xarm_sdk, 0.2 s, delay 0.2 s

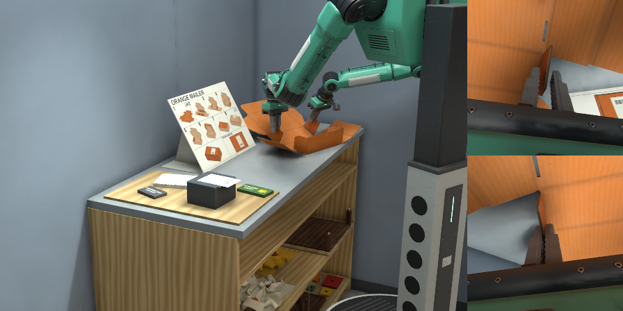R 666 -147 75, 47 6 -88, -14 99 0, 3. L 632 85 74, -6 -1 -100, -14 99 0, 16. Base. Camera -1298 1628 730, 79 -54 -30, -57 -82 0
right.set_servo_cartesian([666.4, -146.6, 74.9, -179.7, 28.2, -171.7])
right.set_gripper_position(19)
left.set_servo_cartesian([632.0, 85.1, 74.4, 179.8, -3.2, -172.0])
left.set_gripper_position(124)
base.move(0.0, 0.0, 0.0)

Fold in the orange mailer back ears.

right.set_servo_cartesian([650.2, -149.2, 75.1, -180.4, 41.7, -172.2])
right.set_gripper_position(0)
left.set_servo_cartesian([615.8, 82.5, 75.5, 179.7, -3.2, -172.0])
left.set_gripper_position(0)
base.move(0.2, 0.0, 0.0)
